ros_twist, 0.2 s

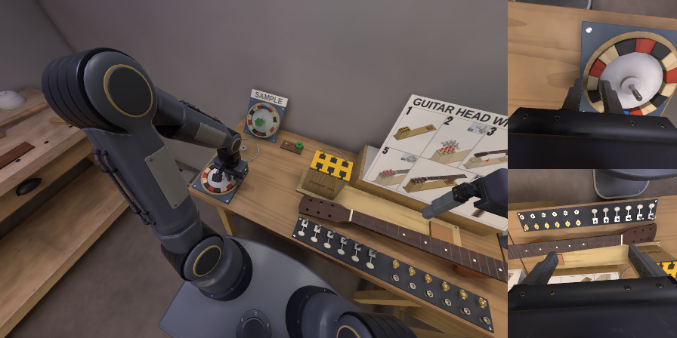R 298 -266 323, 0 0 -100, 0 100 0, 110. L 337 266 41, 0 0 -100, 0 100 0, 30. Base. Camera 37 32 649, 51 25 -82, 44 -90 0

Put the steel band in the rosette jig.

right_twist: {linear: {x: -0.002, y: 0.000, z: 0.000}, angular: {x: 0.00, y: 0.00, z: 0.00}}
right_gripper: {position: 0.110}
left_twist: {linear: {x: -0.002, y: 0.000, z: 0.070}, angular: {x: 0.00, y: 0.00, z: 0.00}}
left_gripper: {position: 0.030}
cmd_vel: {linear: {x: 0.000, y: 0.000}, angular: {z: 0.00}}
